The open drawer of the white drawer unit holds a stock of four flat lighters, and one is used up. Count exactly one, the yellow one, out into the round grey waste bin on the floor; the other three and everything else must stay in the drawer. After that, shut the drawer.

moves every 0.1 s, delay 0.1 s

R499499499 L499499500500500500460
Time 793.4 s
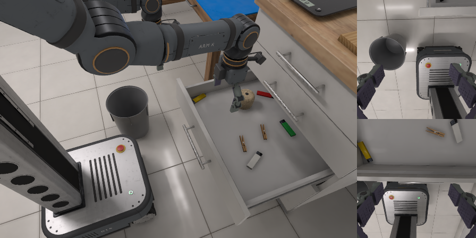C554 R535634366500600500534500406106e467555327 L476642421500600500534500406106e400569394

R500498496 L502499500500500500460
R502497491501500499500 L506498500500499500460
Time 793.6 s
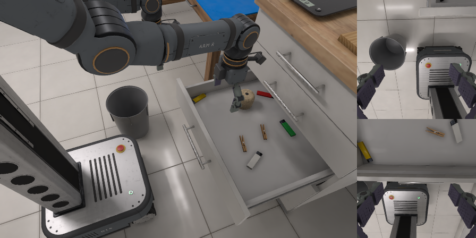C554 R535634366500600500534500406106e467555327 L475642421500600500534500406104e400569394

R505496482501499497500 L512497500500498501460
R509494473502499496460 L517495500500496501460
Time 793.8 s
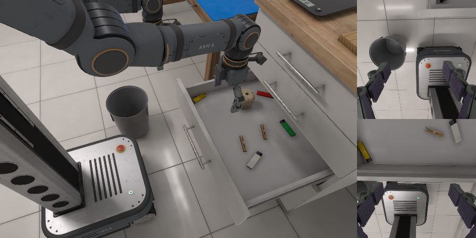C554 R535634365500600500534500406106e467555326 L477642421500600500535500406082e401569394

R510491464503499494460 L524494501501495502461
R510487457505498492460 L530493502501494502500
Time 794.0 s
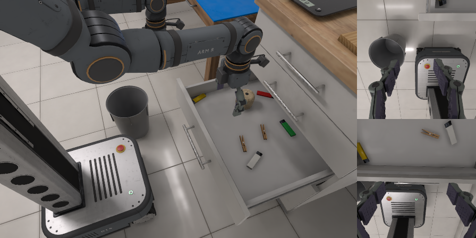C554 R537633360503600501535500406097e465557324 L480641421499600500537500407053e404569394

R506481456507497488460 L535492502501494502500
R501474457509496484460 L537491501500493502500
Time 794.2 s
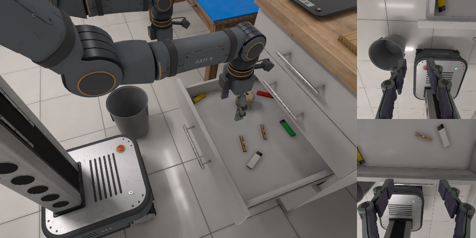C554 R539631354507600505536502407071e462560319 L485641421497600500540501408036e409568395

R492467464510496480460 L537490499500493502500
R485462471510496479460 L537490497501493502500
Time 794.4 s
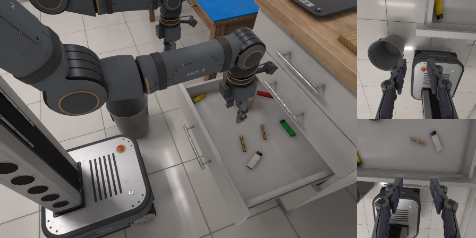C554 R539627347516598510538503408041e456564313 L491639422496600500543502410036e415567396

R478459479511496479466 L537490494501493502500
R474458487511495479500 L537490492501493502500
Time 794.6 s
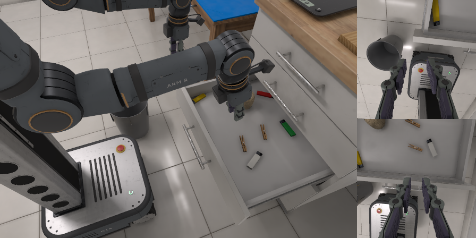C554 R536621342528595516540504409012e446568306 L497638421494600500547503412036e422565397

R471458492511495479500 L536489489500493502500
R469457495511495479500 L534489486500493502500
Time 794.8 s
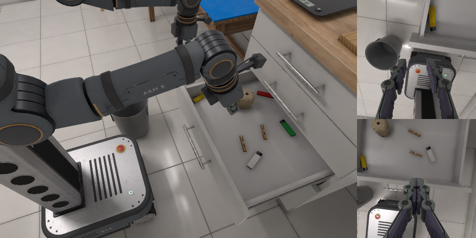C554 R532614340538590523543504410000e437569301 L503637420493600501550504414036e429563398

R468457497511496479500 L531489484500493502500
R468456497512496478500 L527490484501494501500
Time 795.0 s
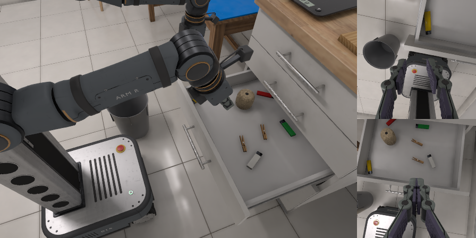C554 R527607339547583529546505412000e426568297 L509635417491600500554505416036e435560398

R468456497512496478500 L522491485501495501500
R468456497512495478500 L518493486500496501500
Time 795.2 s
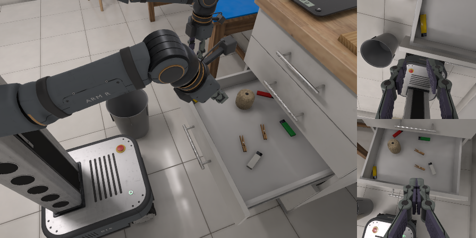C554 R522600339556575535549504413000e416566295 L513634415490600500557506418036e441556398

R468456497512495479500 L513494488500497501500
R469456497511495479500 L510495491500497500500
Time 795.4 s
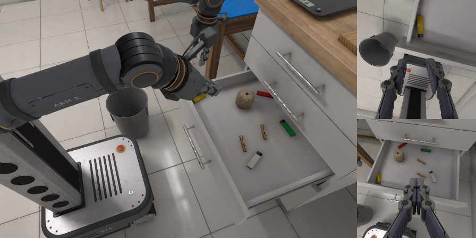C554 R517593338563565541552504415000e406562291 L516633413489599500558507419036e445553398

R471458497512495479500 L506496494500498500500
R473462498512495478500
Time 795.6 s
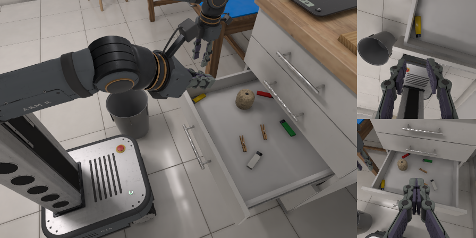C554 R512587338569555547555503416000e397558288 L518632411489599500560507420036e447551398

R478470498511496480500
R484478498509497484500
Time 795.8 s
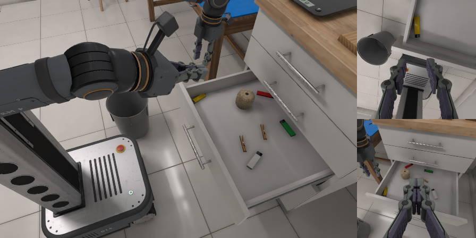C554 R508580337573543552558502418000e390552283 L518632411489599500560507420036e448551398

R490486497506499490500
hold
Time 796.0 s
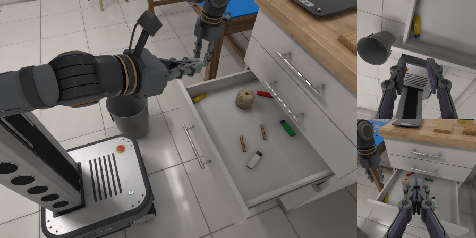C554 R506577337576534555559501419000e387548279 L518632411489599500560507420036e448550398

R498496499501500497500
hold
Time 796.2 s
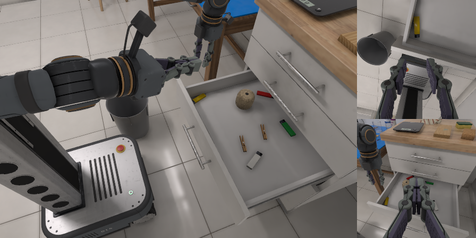C554 R505576337577532556559500419000e386546277 L519632411489599500560507420036e448550398

hold
R498500500500500500500
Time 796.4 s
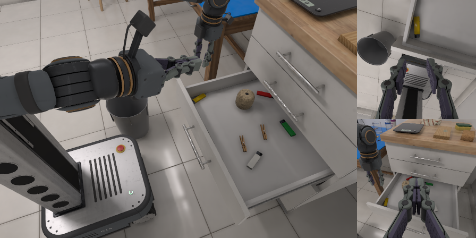C554 R505576337577531556559500419000e386546277 L519632411489599500560507420036e448550398

hold
hold
R498499500 L498499500
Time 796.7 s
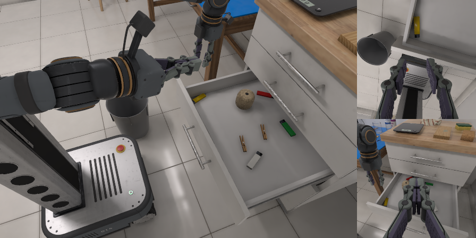C554 R505576337577531556559500419000e385546277 L518632411489599500560507420036e448551398

R497499500
L498498500
hold
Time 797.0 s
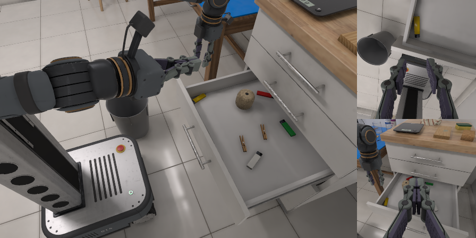C554 R505576337577531556559500419000e385546277 L518632411489599500560507420036e448551398

R499499500
hold
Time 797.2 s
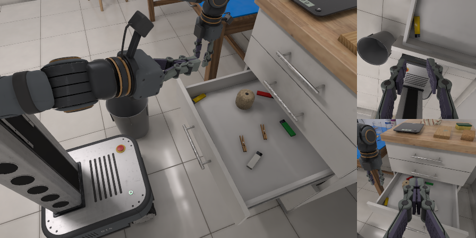C554 R504576337577531556559500419000e385545277 L518632411489599500560507420036e448551398

hold
R499500500 L499500500
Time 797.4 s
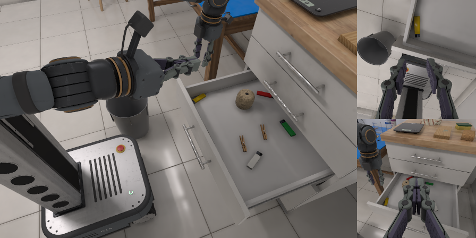C554 R504576337577531556559500419000e385546277 L518632411489599500560507420036e448551398

R499502500e500504501 L499502500e501502501
R499507500e500509501 L499507500e501507501
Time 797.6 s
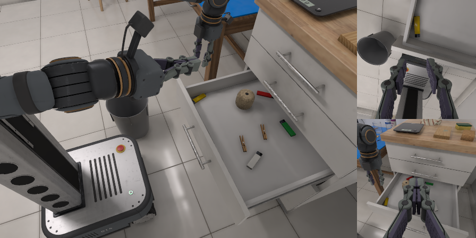C554 R504576337577531556559500419000e385546277 L518632411489599500560507420036e448551398

R499514500e500516501 L499514500e501514500
R499521500e500522501 L499521500e501521500
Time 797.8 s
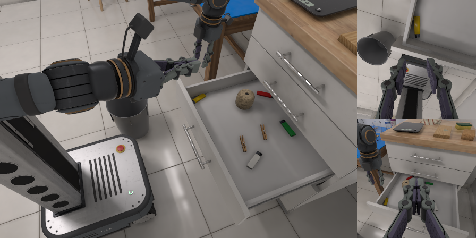C554 R504577337577531556559500419000e385546277 L518633411489599500560507420036e448552398

R499527500e501527501 L499527500e502524501
R499532500e501529501 L500532500e503524502
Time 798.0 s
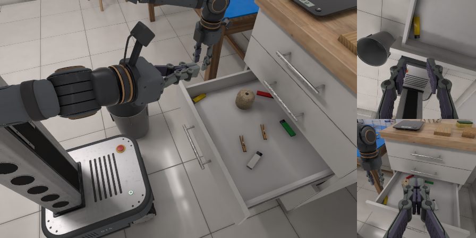C554 R504581337577531556559500419000e385549277 L518637411489599500560507420036e448555398

R499531500e501529501 L500531500e503525502
R499530500e500529501 L500529500e502526501
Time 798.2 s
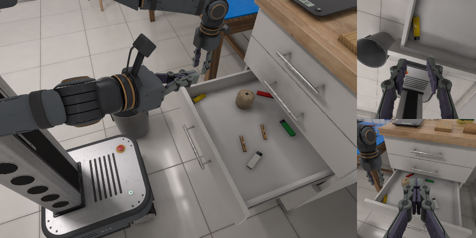C554 R504586337577531556559500419000e385554277 L518642411489599500560507420036e448559398

R499527500e500528501 L499526500e500528500
R499527500e500528501 L499526500e500527500
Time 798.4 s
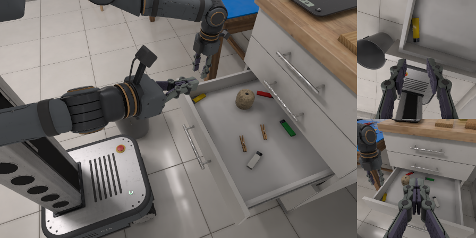C554 R504591337577531556559500419000e385559277 L518647411489599500560507420036e449563398

R499527500e500528501 L499527500e501527500
R499526500e500528501 L499526500e501527500
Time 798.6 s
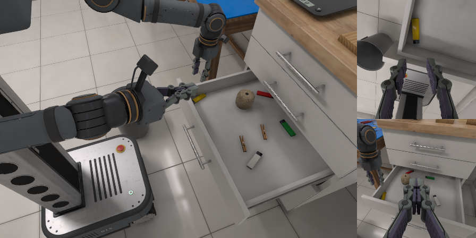C554 R504596337577531556559500419000e385563277 L518652411489599500560507420036e448567398

R499527500e500528501 L499527500e501527500
R499526500e500528501 L499526500e500527500
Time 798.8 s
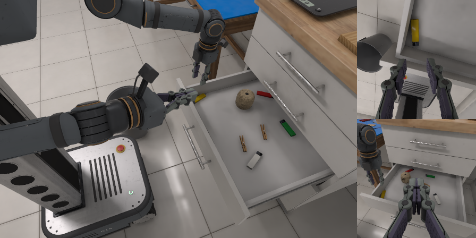C554 R504600337577531556559500419000e385568277 L518656411489599500560507420036e449572398

R498527500e500528501 L499526500e501527500
R499527500e500528501 L499526500e501527500
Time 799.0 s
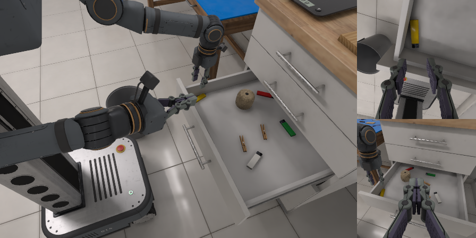C554 R504605337577531556559500419000e385572277 L518661411489599500560507420036e449576398

R499527500e500528501 L499527500e501526500
R499526500e500528501 L499527500e501526500
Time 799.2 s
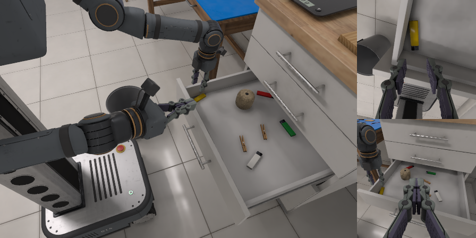C554 R504609337577531556559500419000e385576277 L518665411489599500560507420036e449581398

R499525500e500528501 L500525500e501527500
R499525500e500528501 L499525500e500528500
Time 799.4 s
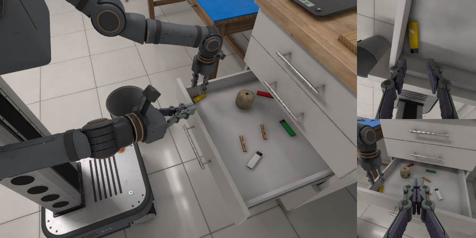C554 R504614337577531556559500419000e385581277 L518670411489599500560507420036e449585398

R499526500e500528501 L499525500e500527500
R499526500e500527501 L499526500e500527500
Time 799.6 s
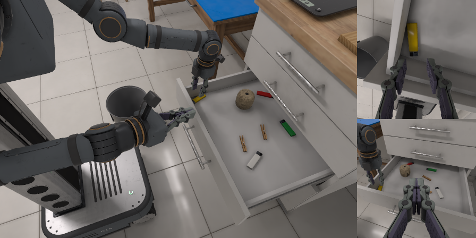C554 R504618337577531556559500419000e385585277 L518674411489599500560507420036e449590398

R499525500e500527501 L500525500e500527500
R499523500e500527500 L500522500e499528499
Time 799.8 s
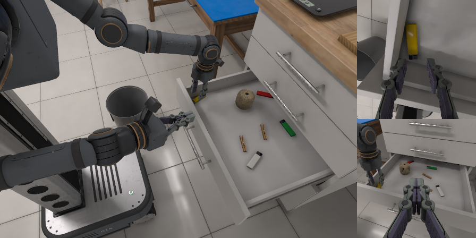C554 R504622337577531556559500419000e385590277 L518678411489599500560507420036e448594398

R499518500e499524500 L500517500e498526498
R499511500e500517500 L499511500e499518499
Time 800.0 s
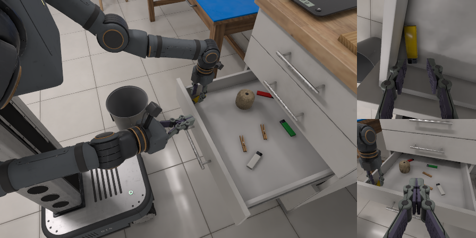C554 R504626337577531556559500419000e385594277 L518682411489599500560507420036e448599398

L499505500
hold
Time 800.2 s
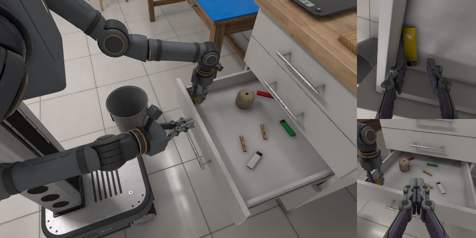C554 R504628337577531556559500419000e385597277 L518684411489599500560507420036e448603398

hold
hold
L498501500
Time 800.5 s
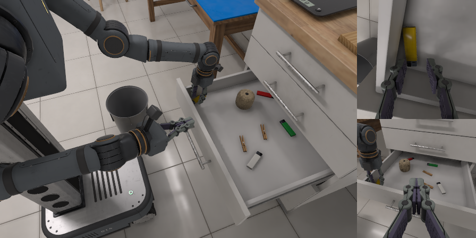C554 R504628337577531556559500419000e385598277 L518684411489599500560507420036e448603398

L497502500
L496504500501500499500
L495505500
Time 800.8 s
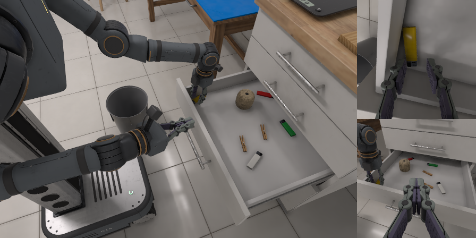C554 R504628337577531556559500419000e385598277 L518684411489599500560507420036e448603398

L495506500
L495505500501500499500
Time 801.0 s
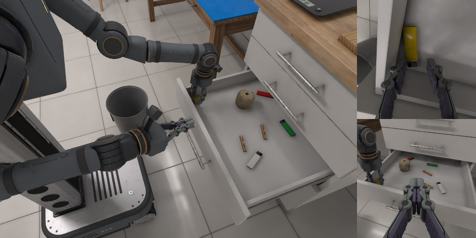C554 R504628337577531556559500419000e385598277 L517685411490599501560507420036e447604397

L495505501502500499500
L495506501
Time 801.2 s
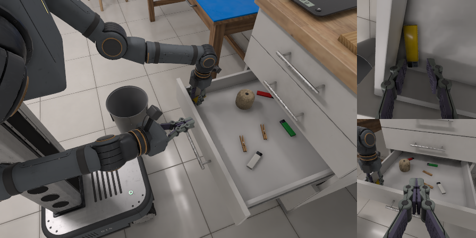C554 R504628337577531556559500419000e385598277 L517686411490599501560507420036e446605397

L496506500
L497506500
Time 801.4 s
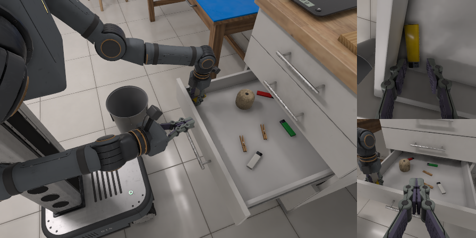C554 R504628337577531556559500419000e385598277 L516687411490600502560508421036e445606397

L497505500
L498505500
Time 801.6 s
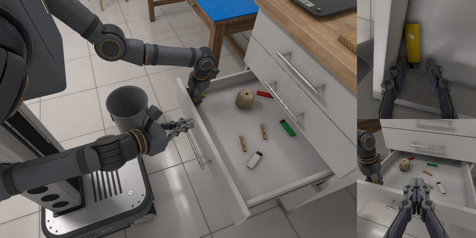C554 R504628337577531556559500419000e385598277 L515688411490599503560508421036e445606397

L499505500
L499504500
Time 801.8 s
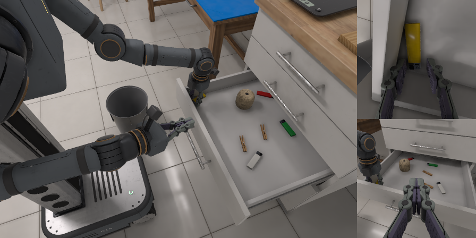C554 R504628337577531556559500419000e385598277 L515689411490599503560508421036e445606397

L500503500
L499503500
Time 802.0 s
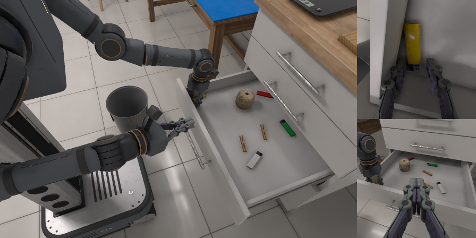C554 R504628337577531556559500419000e385598277 L515690411490600503560508421036e445605397

L499504500
L499499500
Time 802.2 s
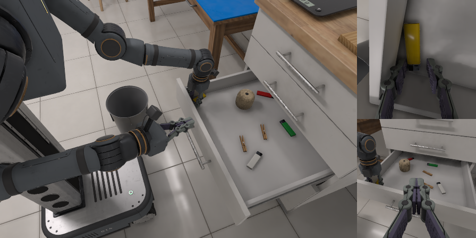C554 R504628337577531556559500419000e385598277 L515690411491600502560508421036e446605397

L499499501
hold
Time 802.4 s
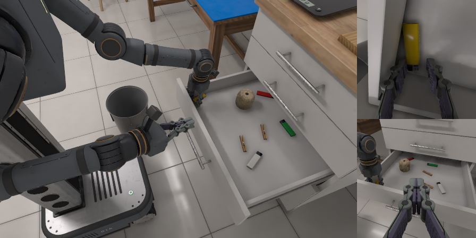C554 R504628336577531556559500419000e385598277 L515690411491600502560507420036e446605397

hold
hold
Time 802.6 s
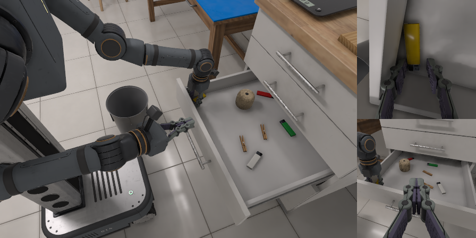C554 R504628337577531556559500419000e385598277 L515690411491600502560508420036e445605397

hold
L499500500500500499493
L499500500499500499500
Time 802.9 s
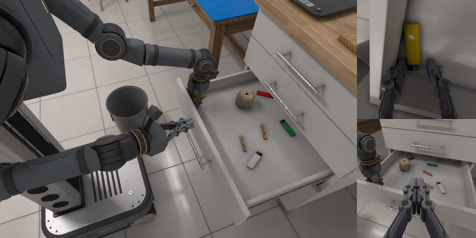C554 R504628337577531556559500419000e385598277 L515690411490600502560508421036e445605397

L499500500498500498500
L499500501498500498484
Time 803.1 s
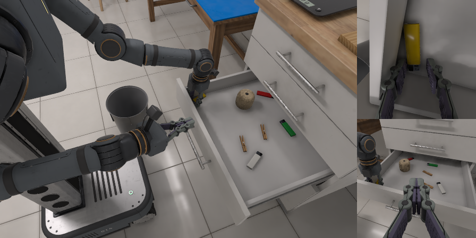C554 R504628337577531556559500419000e385598277 L515690411491600502560507420032e445606397

L499500501498500498500
L499500500498500498500
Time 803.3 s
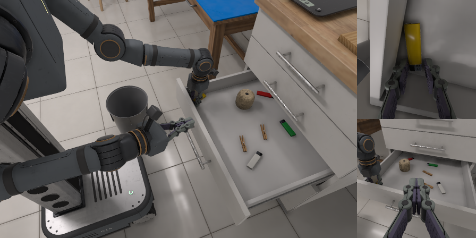C554 R504628337577531556559500419000e385598277 L515690411492600501560505420024e444606397

hold
hold
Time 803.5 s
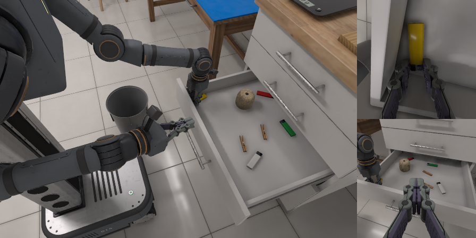C554 R504628337577531556559500419000e385598277 L515690411493600500560504420022e444607397

L499500500499500500493
L499500500500500500504
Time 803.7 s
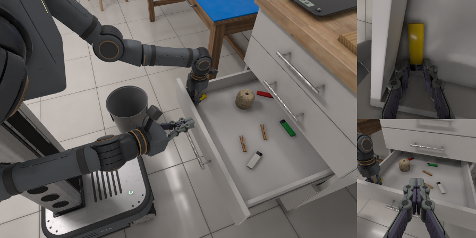C554 R504628337577531556559500419000e385598277 L515690411494600499560503420022e443607397

L499499500
L500496500500500500500
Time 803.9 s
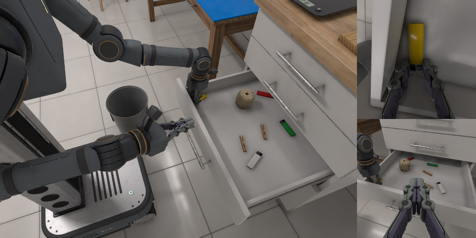C554 R504628337577531556559500419000e385598277 L515690411494600499560503420022e443607397

L500492500
L501488500
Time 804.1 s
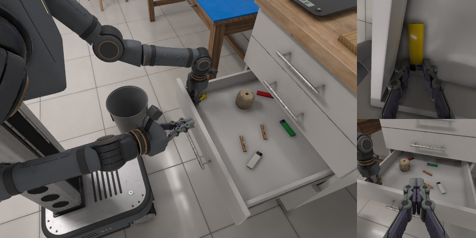C554 R504628337577531556559500419000e385598277 L515690411494600499560503420022e443607397

L501484500499500501500
L502480500499500502500
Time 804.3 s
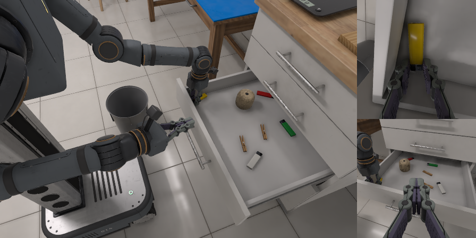C554 R504628337577531556559500419000e385598277 L515689411494600499560503420022e443607397

L502477500499500503500
L503476500499500504500
